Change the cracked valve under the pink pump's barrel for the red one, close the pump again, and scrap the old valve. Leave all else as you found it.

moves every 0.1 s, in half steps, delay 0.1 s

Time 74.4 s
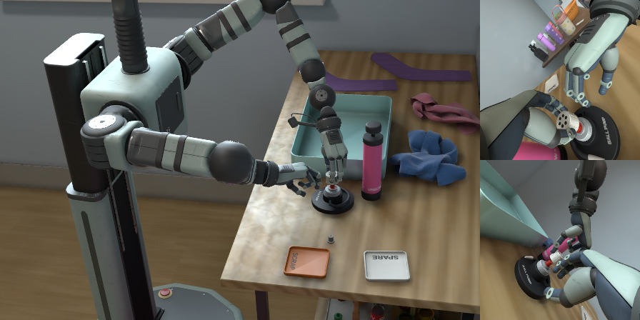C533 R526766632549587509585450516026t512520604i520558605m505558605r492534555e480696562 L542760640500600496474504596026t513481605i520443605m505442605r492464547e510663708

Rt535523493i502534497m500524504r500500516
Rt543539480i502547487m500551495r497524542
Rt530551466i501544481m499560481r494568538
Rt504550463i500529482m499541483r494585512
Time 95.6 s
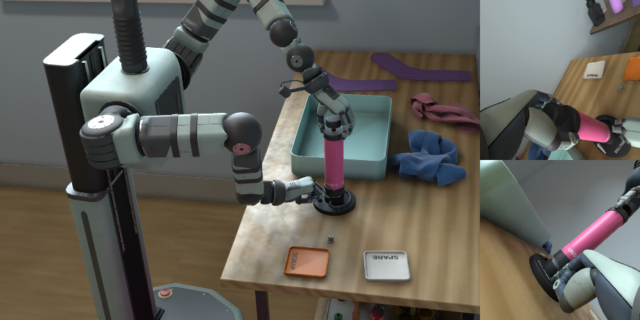C533 R533778634563577512576436514000t518537567i515539604m505536563r492534556e486696589 L542727639499600500435500576044t513488605i518430605m503433606r490437602e494642707

L496496500500608498500
L496496500500610498500t499483497
Ri500494497 L496496500500608500500
L496496500500608500500
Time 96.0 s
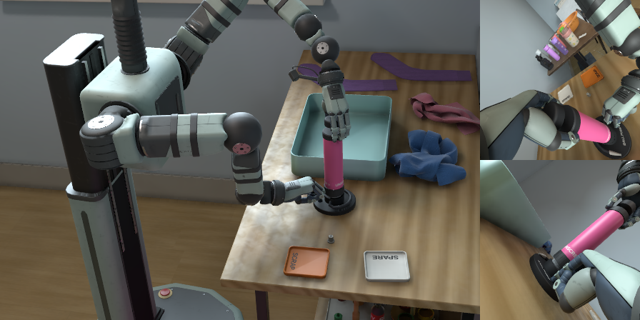C533 R533778635563577512576436514000t518537567i514540605m505536563r492534556e486695590 L542727639500600500498500600044t513488604i518430605m503433606r490437602e500649711

L496498500500610500500
Ri501492497 L496498502500610500500
Ri501493497 L496498502500610500500
L496498502500610500500
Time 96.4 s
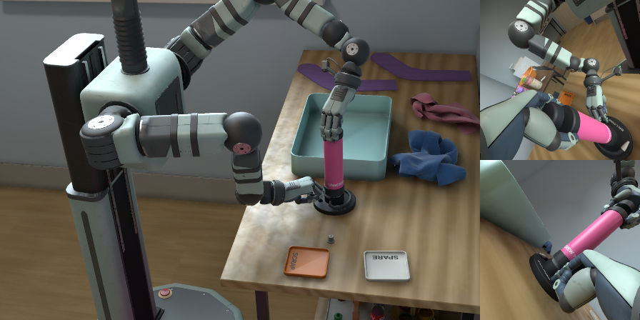C533 R533778635563577512576436514000t518537567i514540605m505536563r492534556e486695590 L542727639500600500570500571044t512489604i518431605m503433606r490437602e507656696

Ri500493497 L496500504500608500500
Ri501492497 L498500504500606502500
Ri500492497 L498500504502604502500
Ri501492497 L498500502502596500500e497528423
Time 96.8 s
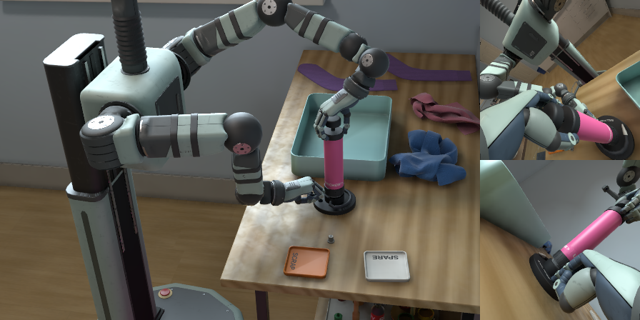C533 R533778635563577512576436514000t518537567i514541605m505536563r492534556e486696590 L543727640500600499600500492044t511489604i518431605m503433606r490437602e510664678

L498500502502578500500t500487498i500504500m501508498
L496498504502544500500t500495500i500501500m500503500
Lt500499500i500499500m500499500
L498498504t500499500r500499500
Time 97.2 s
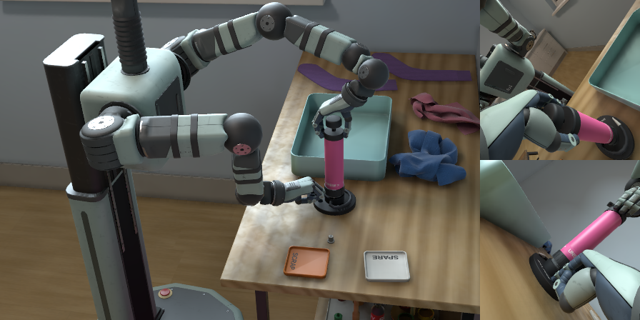C533 R533778635563577512576436514000t518537567i514540605m505536563r492534556e486696590 L543727640500600500593500464047t511492604i518431605m502433606r490437602e509665670

L498500504500492500500t500499500i500498500m500498500r500498500
L496500502500472500500t500499500i500498500m500498500
L496498502500450500500t501501500i500496500m500496500r500496500
L496498502500424500500t502504500i500493500m500492500r500491500
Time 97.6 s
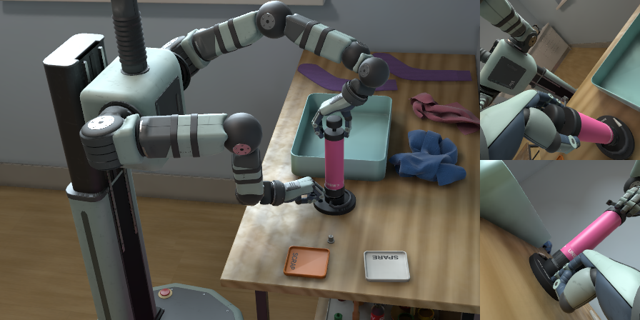C533 R533778635563577512576436514000t518537567i514540605m505536563r492534556e486696590 L543727640500600500598500481051t510494604i518429605m503431606r489435602e509664674

L496498502500406500500t503505500i500495500m500493499r500490500
L496498502500398502500m501496499r500492500
L496498500500400502500t501501500i500501500
L498498498502398500500t500499500i500501500
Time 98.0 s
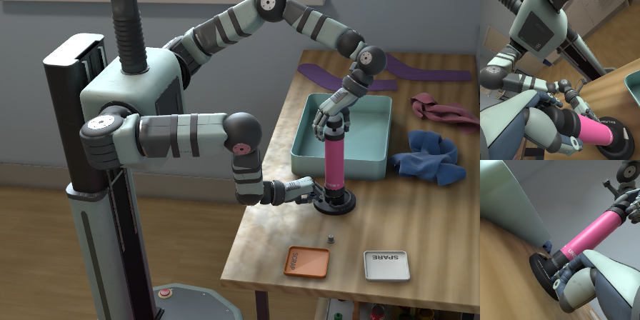C533 R533778635563577512576436514000t518537567i514540605m505536563r492534556e486696590 L542727640499600500581501558061t513498604i518425605m503425605r489425602e509658690

L498498496502398500500
L498498496500400500500
L498498498500398500500e471478576
L500498498500400500500
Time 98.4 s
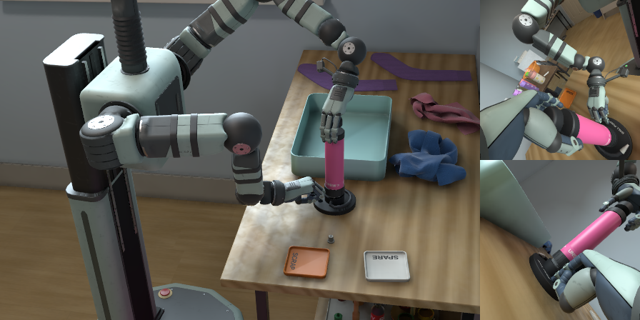C533 R533778635563577512576436514000t518537567i514540605m505536563r492534556e486696590 L541727639499600500530500596060t513497604i518425605m503425605r489425602e503652706

L500498496500400500500
L501498494500398498500
L502500496500398498500
L502500496500398500500
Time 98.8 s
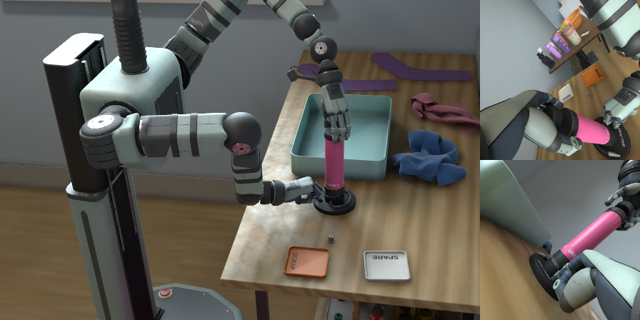C533 R533778635563577512576436514000t518537567i514540605m505536563r492534556e486696590 L542727639499600500457500591060t513497604i518425605m504425605r489425602e496646712

L502500496500398500500
L502500496500398500500
L500500496500400500500
L502500496500400502500
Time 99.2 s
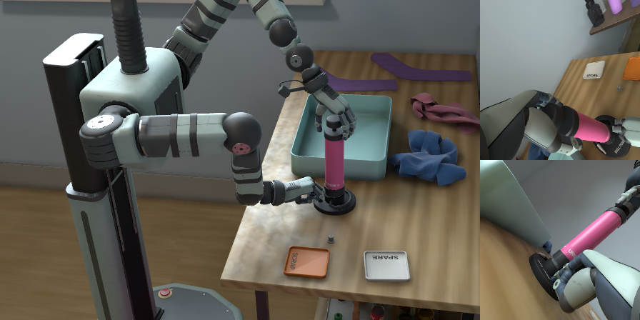C533 R533778635563577512576436514000t518537567i514540605m505536563r492534556e486696590 L542727639499600500407500537060t513497604i518425605m504425605r489425602e491638697

L502502496500400502500t500498500i500502500m500502500r500501500e488496385
L502502498502398500500t500494500i500505500m500505500r500505500
L502502500502398500500
L500502500500410500500t500495500i500505500m500505500r500505500
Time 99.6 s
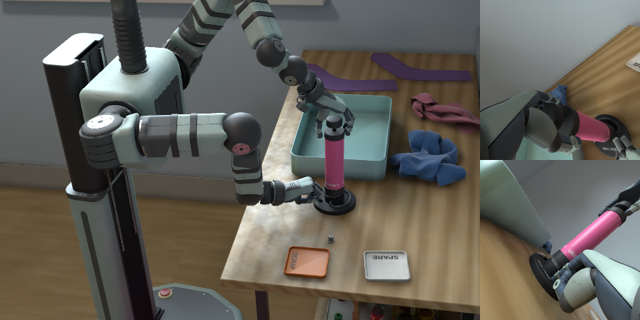C533 R533778634563577512576436514000t518537567i514540605m505536563r492534556e486696590 L543727639499600500406499465052t513493604i518429605m504428605r489428602e488639673

Ri501493496 L500502502500428500500t500495500i500505500m500505500r500505500
L500500502500458500500t500495500i499500500m500501500r500505500
Lt499500500i500499500m500499500r500505500
Lt500494500i499504500m500502500
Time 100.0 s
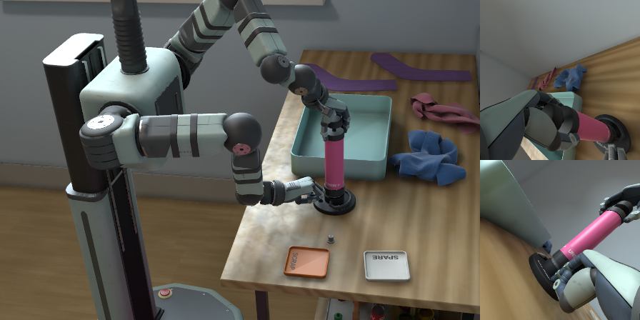C533 R533778634563577512576436514000t518537567i514542604m505536563r492534556e486696590 L543727639500600499424499435049t513490604i518429605m504429605r489434602e488643664

Lt501488499i500509499m500505499
Lt501483498i499512499m500506499
Ri501491496
L500500502t501483497i499512499m500506499r500502500
Ri501490497 L502500502
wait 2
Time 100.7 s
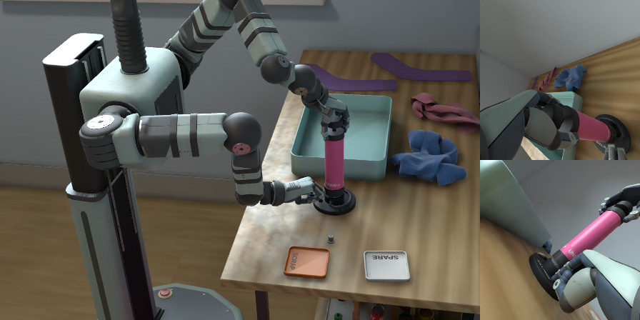C533 R532778634563577512576436514000t518537567i514541605m505536563r492534556e486696590 L543727639500600499424499436045t513489604i518431605m503431605r490437602e489643664

hold
L502500500500514500500
L502500500500534500500
L502500500500562500500
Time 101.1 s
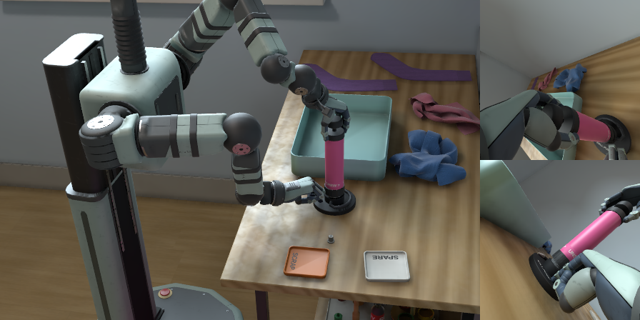C533 R533778634563577512576436514000t518537567i514540605m505536563r492534556e486696590 L544727639499600500419499441045t512489604i517432605m503432605r490437602e488642667

L500498500500588500500
L498498500498602500500e511480609
L498498500498604498500
L498496500498604498500
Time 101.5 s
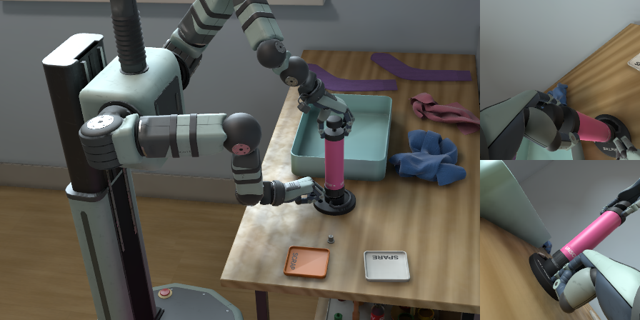C533 R533778634563577512576436514000t518537567i514540605m505536563r492534556e486696590 L543727639499600500400499501045t513489604i517432605m503432605r490437602e490638687

L498496500498602500500
L498496500498602500500
L498496500498604498500
L498496500498604498500
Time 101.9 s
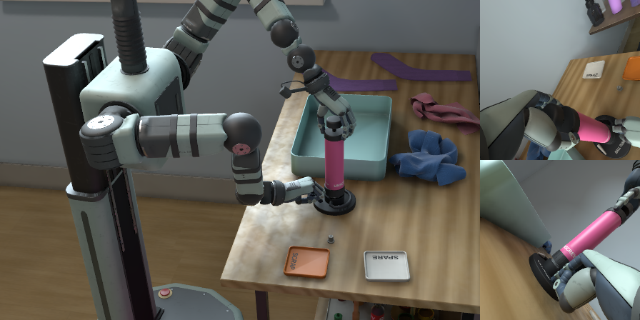C533 R533778634563577512576436514000t518537567i514540604m505536563r492534556e486696590 L543728639499600500427499569045t513489604i517432606m503432605r490437602e494643708

L496494500500604498500
Ri501493497 L496496500500604498500
L496496500498604500500
L496496500498604500500
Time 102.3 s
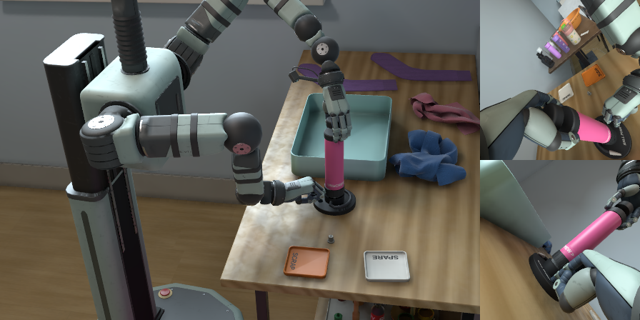C533 R533778634563577512576436514000t518537567i515539604m505536563r492534556e486696590 L542728639499600500494500600045t513489604i517431606m503431605r490437602e500650710

Ri501492497 L496496500500604500500t499482497
L496496500500604500500
L496498502500604500500
Ri501494497 L498498502498604500500
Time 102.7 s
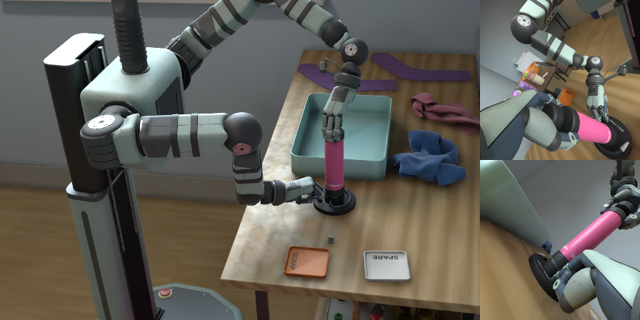C533 R533778634563577512576436514000t518537567i515539604m505536563r492534556e486696590 L543728640500600500565500576045t512489604i517431606m503431605r489437602e508656695

L498498502500602500500
Ri500494497 L498498502500604500500
Ri501492496 L500498502500600500500e505534418
Ri501493497 L500500502500590500500
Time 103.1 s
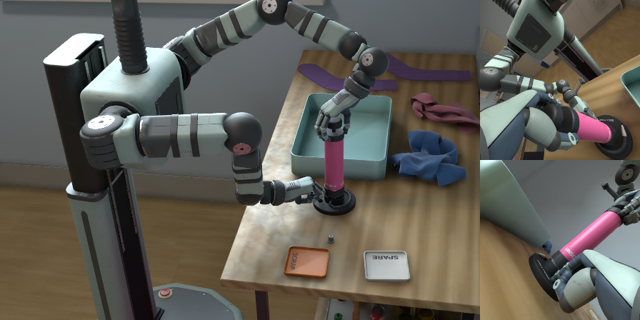C533 R533778634563577512576436514000t518537567i514540604m505536563r492534556e486695590 L543728640500600499599500511045t512489604i517431606m503431605r489437602e510664678

L498500502502574500500t501487498i500508499m500504499
L498498502502542500500t500495500i500503500m500501500
Ri501492497 Lt501500500i500499500m500499500
Lt500501500r500499500
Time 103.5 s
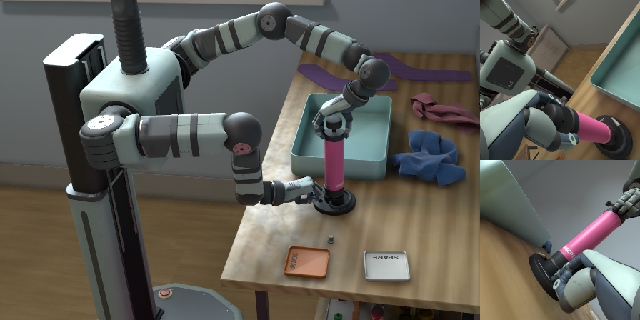C533 R533778634563577512576436514000t518537567i514541605m505536563r492534556e486696590 L543727640500600500595500467046t512490604i517431606m503431605r489437602e509666671

Ri501491496 L498500502500494500500i500499500m500499500r500498500
L498500502500474500500i500498500m500498500
Ri501492497 L498500500500450500500t500502500i500496500m500496500r500496500
Ri500494498 L496498500500424500500t501506500i500494500m500494500r500492500
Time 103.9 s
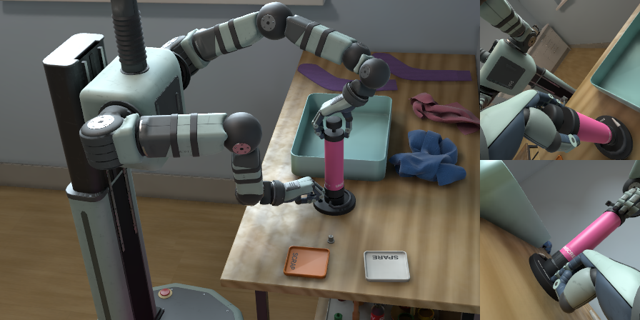C533 R533778634563577512576436514000t518537567i514540604m505536563r492534556e486696590 L543727640500600500598500480050t511492604i517430606m503429605r489435602e510665674

Ri501493497 L496498500500402500500i500496500m500496500r500489500
Ri501492497 L496498500500390500500t501504500r500492500
L498498500500390500500t501501500
L498498500500392500500m501500500
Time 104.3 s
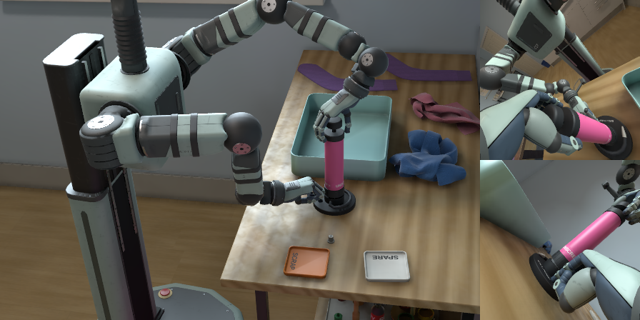C533 R533778634563577512576436514000t518537567i514540605m505536563r492534556e486696590 L542728640500600500587500549060t512497604i517425606m503425605r489425602e509658691

L498498498500390500500e474472592
L498498496500390500500
L500498496500390500500
L500498496500390500500
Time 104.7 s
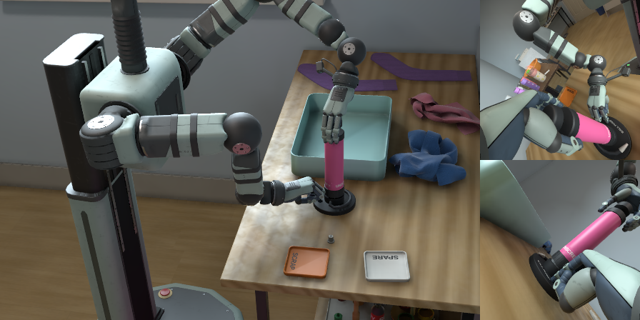C533 R533778634563577512576436514000t518537567i514540604m505536563r492534556e486696590 L542728640499600500525500597059t513497604i517425606m504425605r489425602e502652709

L502498496500390500500
Ri501493497 L502498496500388500500
L502500496500390500500
Ri500494498 L502502496500390500500
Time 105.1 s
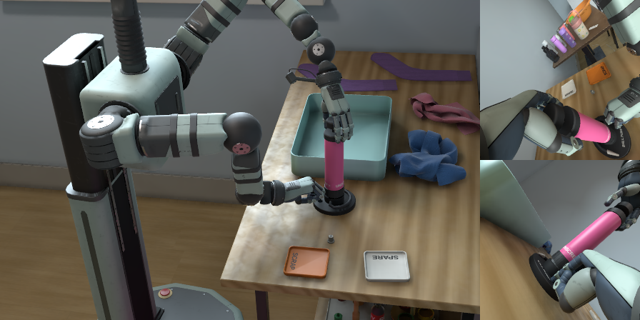C533 R533778634563577512576436514000t518537567i515539604m505536563r492534556e486696590 L542728639499600500439499579059t513497604i517425606m504425605r489425602e495645710

Ri501493497 L503502494500390500500
L503500494502390500500
Ri501494497 L502502496502390500500t500497500m500502500r500501500
L502502498500390500500t500494500i500503500m500505500r500504500
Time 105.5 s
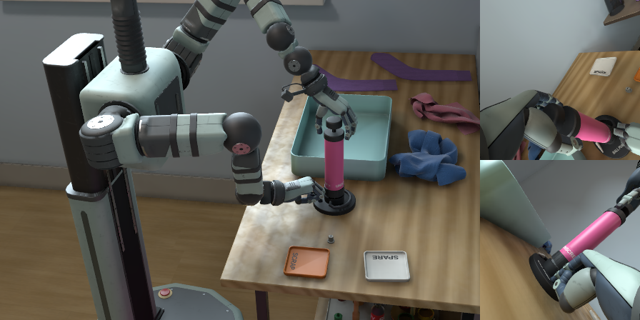C533 R533778634563577512576436514000t518537567i514540605m505536563r492534556e486696590 L543727639499600500402499521059t513497604i517425606m504425605r489425602e490638688

L502502500500390500500
Ri500495498 L502502500502402500500t500495500i500503500m500505500r500504500e501530400
Ri500496499 L502502500502422500500t500499500i500504500m500505500r500505500
L502500502500452500500t500501500m500505500r500505500
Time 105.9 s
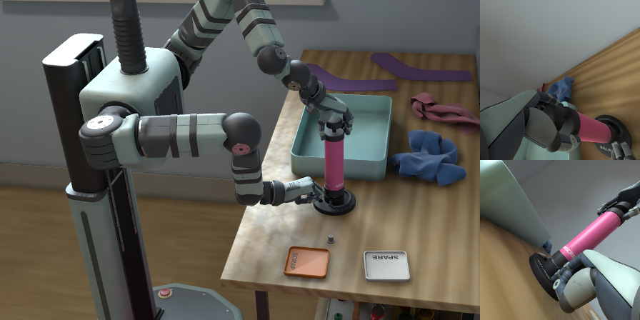C533 R532778634563577512576436514000t518537567i514541605m505536563r492534556e486696590 L544727639499600500414500449050t513492604i517428606m504430605r489429602e490643667

Ri500494498 L500500502t500501500i500504500m500505500r500505500
Ri501491496 Li500504500m499500500r500505500
Ri501491496 Li500504500r500505500
L498500500500504500500i500505499r500506500
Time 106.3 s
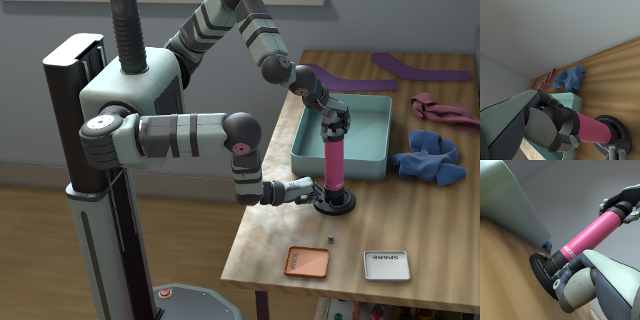C533 R533778634563577512576436514000t518537567i514541605m505536563r492534556e486696590 L544727639500600500422500438049t512493604i517432606m503432606r489436603e490644665

Ri502490496 L498500500500514500500t500495500i500502499m500503499r500502500
Ri502489496 L498498498500532500500t501488499i500505499m501505499
L498498498500564500500t501481498i500509499m501506499
Ri501491496 L498498500498592500500i500510499
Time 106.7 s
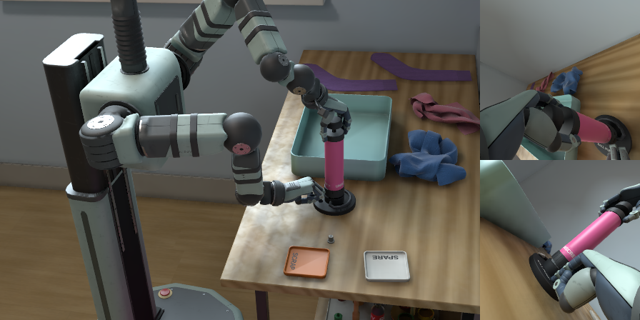C533 R533778634563577512576436514000t518537567i514540605m505536563r492534556e486696590 L544728639499600500412500452046t513491604i517433605m503433605r489438603e489641671

L496496500498606500500t500482498i500512499m500508499r500501500
L496496502498610500500r500502500
L498496500498610500500e525516631
Ri501492497 L498496502498610498500
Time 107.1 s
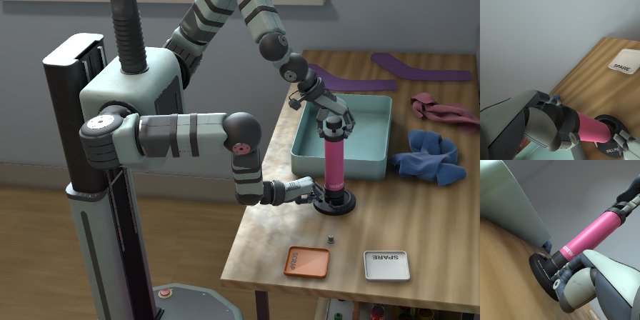C533 R533778634563577512576436514000t518537567i514540605m505536563r492534556e486696590 L543728639499600500404499526045t513490605i518433605m503433606r489439603e492639696

L498496502498610498500
Ri501491497 L496494502500610498500
L498494502500610500500r500502499
L498496502500610500500
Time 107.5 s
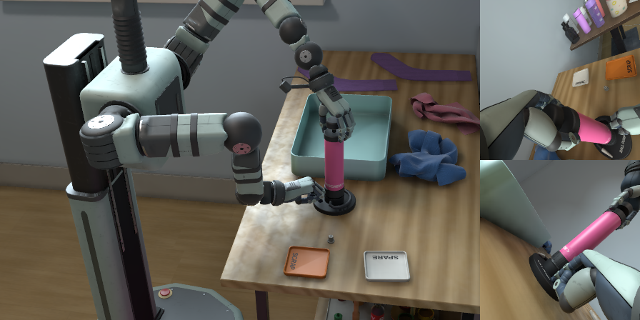C533 R533778634563577512576436514000t518537567i514540605m505536563r492534556e486696590 L542728639499600500461500592045t513490605i518433606m503433606r489439603e497647712

L498496500498610500500
L496496500500612500500
L498496502500610498500
L498496502498610500500
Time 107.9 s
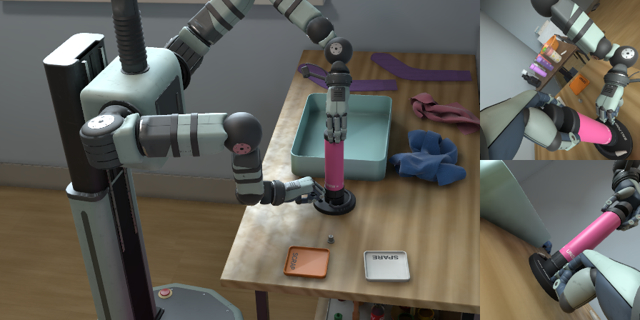C533 R533778635563577512576436514000t518537567i514540605m505536563r492534556e486696590 L542728639500600500530500596045t513490605i518433606m503433606r489440602e504653704

L498496502500608500500
L498498502500608500500
L498498500500610500500
L500498502500608500500
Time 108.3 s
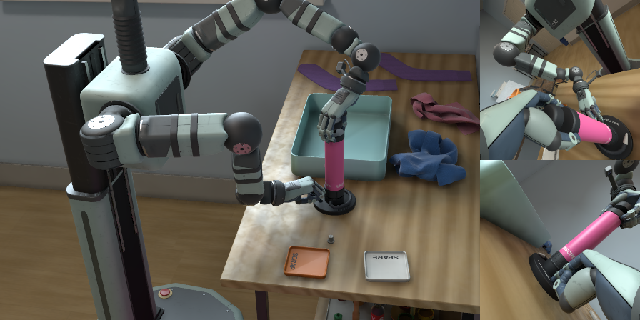C533 R533778635563577512576436514000t518537567i514540605m505536563r492534556e486696590 L543728640500600500589500545045t513490605i518433606m503433606r489440602e510660686

L500498502500594500500
L500498500500578500500t499487498i499509498m501506498e497524438
L498498500500546500500t500496500i500503500m500502500r500501500
Lt500501500i500499500m500499500r500499500
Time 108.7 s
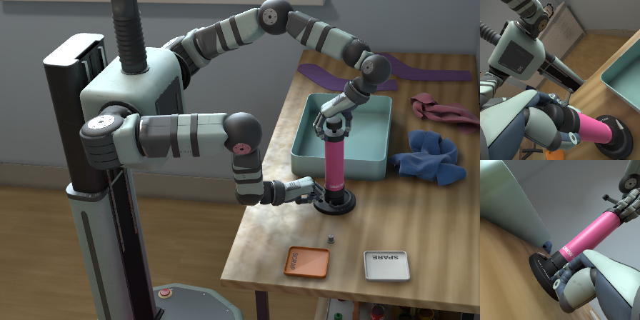C533 R533778634563577512576436514000t518537567i514540605m505536563r492534556e486696590 L543728640500600500598500481045t514491605i518433605m503433606r489440602e510665673

hold
L500498502500492500500t499500500i500499500m500499500r500498500
L498500500502474500500t499500500i500499500m500499500r500498500
L498500500502452500500t500503500i500497500m500497500r500497500
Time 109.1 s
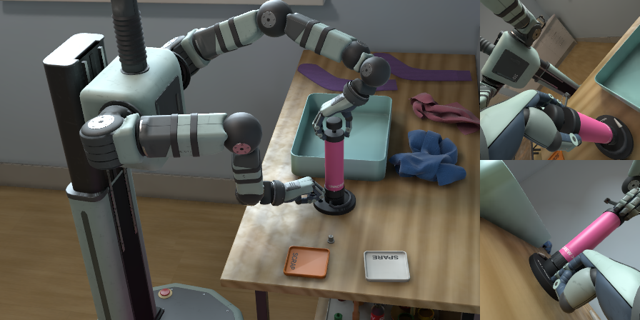C533 R533778634563577512576436514000t518537567i514540605m505536563r492534556e486696590 L543728640500600500599500484049t513492605i518431606m503431606r489439602e510664675

L496498500500426500500t500506500i500493500m500493500r500491500
L496498500500406500500i500494500r500488500
L496498500500398502500t500502500m501496499r500489500
L498498500500398500500
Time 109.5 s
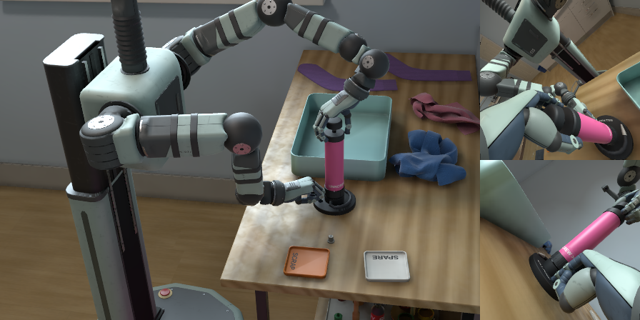C533 R533778634563577512576436514000t518537567i514540605m505536563r492534556e486696590 L543728640500600500591500541060t513497605i518425606m503425606r489429602e509659689

L498498498500400500500t500499500
L498498496500398500500
L498498496500398500500e471480578
L500498496500396500500
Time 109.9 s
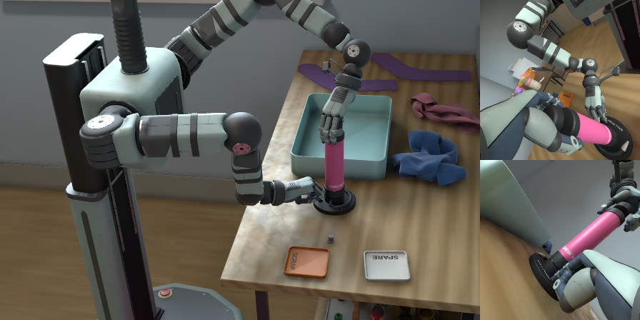C533 R533778634563577512576436514000t518537567i514540605m505536563r492534556e486696590 L542728639499600500540500592059t513497605i518425606m504425605r489425602e504653706

L500498498500396500500
L502498496500398500500
L502498496500398500500
L502500496500398500500
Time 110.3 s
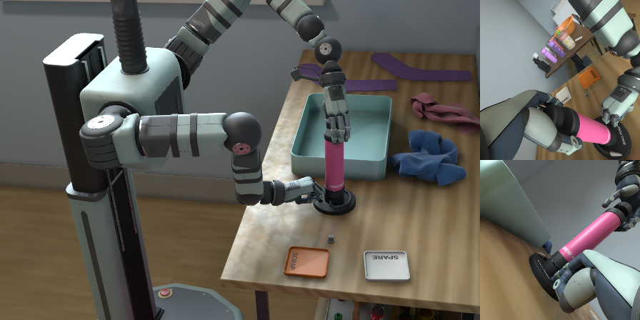C533 R533778634563577512576436514000t518537567i514540605m505536563r492534556e486696590 L542728639499600500466500594059t513497605i518425606m504425605r489425602e497647713

L500500496502398500500
L501500494502398500500
L502500496500396500500
Ri502491496 L502502496500396500500t500499500m500502500r500502500e486482386
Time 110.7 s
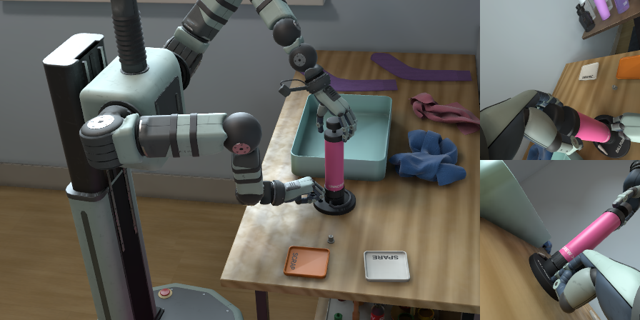C533 R533778634563577512576436514000t518537567i514540605m505536563r492534556e486696590 L543728639499600500411499545059t513497605i518425606m504425605r489425602e492639697

L502502498500398500500t500496500i500504500m500505500r500505500
L502502498500400500500
Ri501490496 L502502500502410500500t500496500m500505500r500505500
L502502500502426500500t500496500i500504500m500505500r500505500
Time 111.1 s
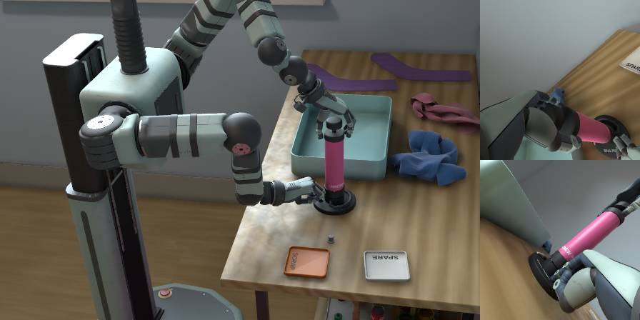C533 R533778634563577512576436514000t518537567i515541605m505536563r492534556e486696590 L543728639500600500404499474052t513494605i518428606m504429605r489429602e490640674

L500500502500456500500t500496500i500504500m500505500r500505500
Lt499496500i500504500m499500500r500505500
Lt500501500i500504500m500499500r500505500
Ri501492497 Lt499500500i499500500m500501500r500503500
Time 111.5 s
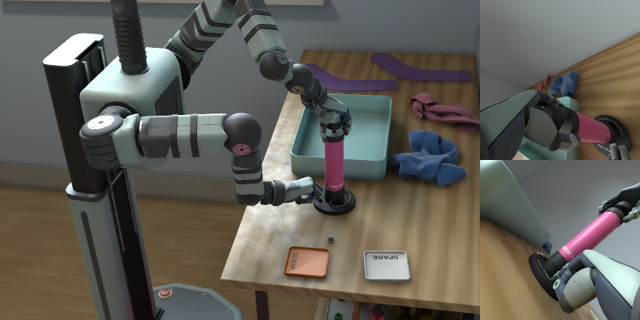C533 R533778634563577512576436514000t518537567i514540604m505536563r492534556e486696590 L544728639500600500414500449048t513491605i518432606m503431605r489436602e490642669

L500500500500502500500t500492499i499504499m500504499
L500500500500514500500t501480497i499510499m500507499
L498500502500532500500t502470493i500517497m500509498
L498498502500564500500t502469492i500518497m500510498
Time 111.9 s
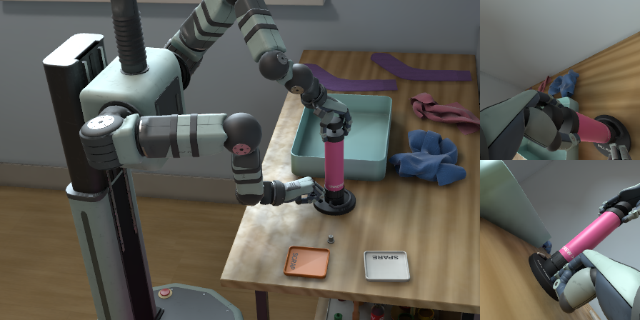C533 R533778634563577512576436514000t518537567i514540604m505536563r492534556e486696590 L544728639500600500411500455045t513489604i517433605m503432605r489437602e490641672

L498498502498590500500t501468492i500520496m501512498r500501500
L498496502498602500500r500503500
L498496502498602500500e524508622
Ri501493497 L498496502498604498500m500513497
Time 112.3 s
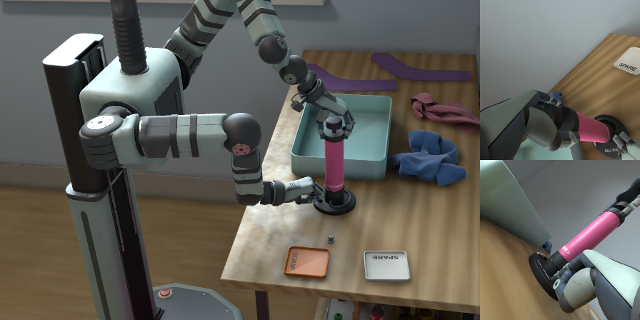C533 R533778634563577512576436514000t518537567i514540604m505536563r492534556e486696590 L543728639499600500402499518043t514488605i519433605m504432605r489438602e492639693

L498494502498604498500r501504499
L498494502498604498500
Ri501492497 L500494502498604500500
L500494502498606500500
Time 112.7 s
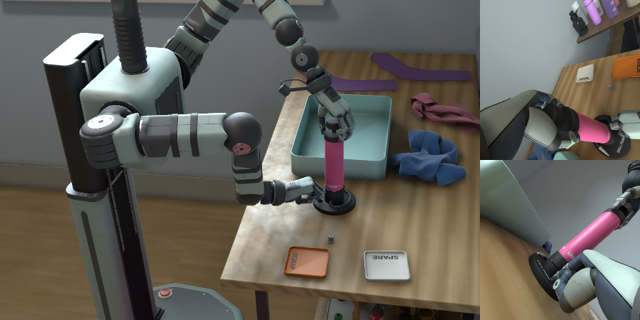C533 R533778634563577512576436514000t518537567i515539604m505536563r492534556e486696590 L542729639499600500440499580043t514488605i519433605m503432605r489439602e497646711

L498494500498606498500
Ri501494498 L498494500498606498500
L500494500498604500500
L500496500498594500500
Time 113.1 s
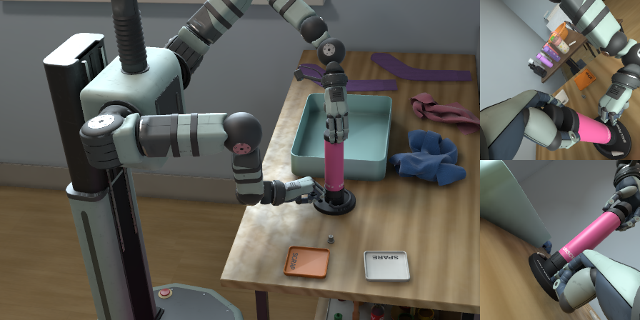C533 R533778634563577512576436514000t518537567i515539604m505536563r492534556e486696590 L542729639500600500513500599043t514489605i519433605m503432606r489439602e503652708

Ri501495498 L498496500498576500500t499468491i498519496m501512497
L498494500498544500500
hold
Ri500496498
